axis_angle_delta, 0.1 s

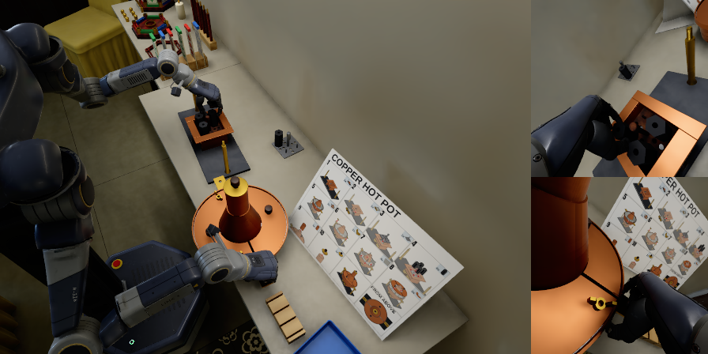R 426 -353 829, 2 0 -100, 100 0 2, 37, tips 15 11 124, 15 83 126, 7 43 74, -10 40 66, -22 39 60. L 495 259 891, 0 0 -100, -93 36 0, 17, tips 15 -25 124, 15 -69 125, 7 -44 74, -10 -40 66, -21 -39 59. Base. Camera 287 -706 1741, 25 57 -79, 91 -41 -1

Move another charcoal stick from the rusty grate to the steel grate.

right position: 0.0 0.0 0.0; rotation: -0.99 -0.12 -0.07 0.1; gripper: 3.7; thumb: 0.0 0.0 0.0; index: 0.0 0.0 0.0; middle: 0.0 0.0 0.0; little: 0.1 0.0 0.0
left position: 0.0 0.0 0.0; gripper: 1.2; thumb: 0.0 -0.3 0.0; index: 0.0 0.5 0.0; middle: -0.1 0.0 0.0; ring: 0.0 0.0 0.0; little: 0.0 0.0 0.0
base: 0.0 0.0 0.0
